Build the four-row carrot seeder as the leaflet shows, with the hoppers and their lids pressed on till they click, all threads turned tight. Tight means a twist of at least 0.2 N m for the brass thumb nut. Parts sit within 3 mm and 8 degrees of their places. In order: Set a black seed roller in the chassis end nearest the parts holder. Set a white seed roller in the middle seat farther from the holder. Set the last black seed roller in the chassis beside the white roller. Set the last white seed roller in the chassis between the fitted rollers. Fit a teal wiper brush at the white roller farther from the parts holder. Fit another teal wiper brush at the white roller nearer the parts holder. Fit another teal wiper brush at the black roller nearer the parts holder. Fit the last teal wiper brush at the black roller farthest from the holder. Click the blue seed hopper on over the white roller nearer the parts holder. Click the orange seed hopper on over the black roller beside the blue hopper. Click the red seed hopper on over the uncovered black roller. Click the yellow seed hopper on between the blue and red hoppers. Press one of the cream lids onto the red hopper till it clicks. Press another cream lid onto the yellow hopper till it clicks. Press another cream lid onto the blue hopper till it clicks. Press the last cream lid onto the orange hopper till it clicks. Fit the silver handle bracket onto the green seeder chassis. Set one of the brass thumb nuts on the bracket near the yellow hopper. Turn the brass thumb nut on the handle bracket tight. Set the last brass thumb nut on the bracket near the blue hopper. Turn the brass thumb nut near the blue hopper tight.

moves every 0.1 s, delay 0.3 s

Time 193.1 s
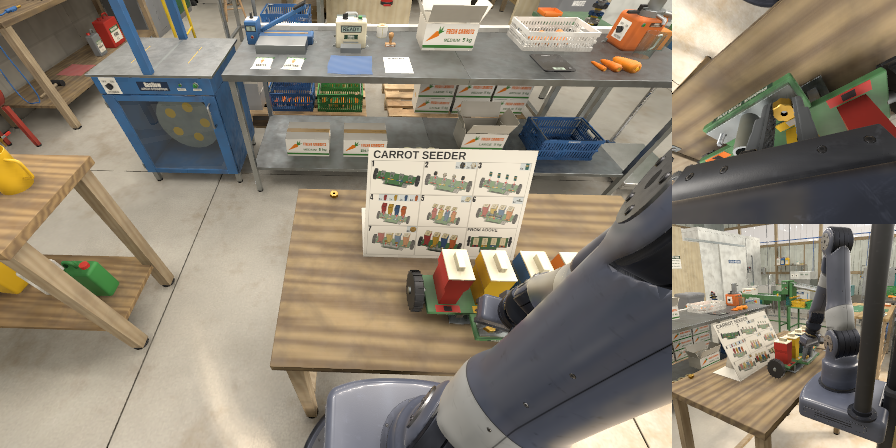C549 R584659314509597523408500538024e553526272

R500501499500518499500
R500501499500511499500
R500501499499504500510
R500501499499501500508
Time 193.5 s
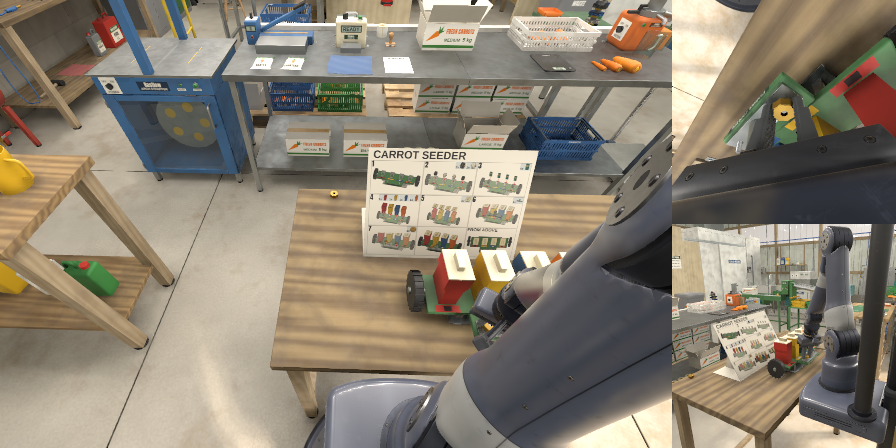C549 R584659314515597519422500563024e552526273

hold
hold
hold
R500500500499500502500
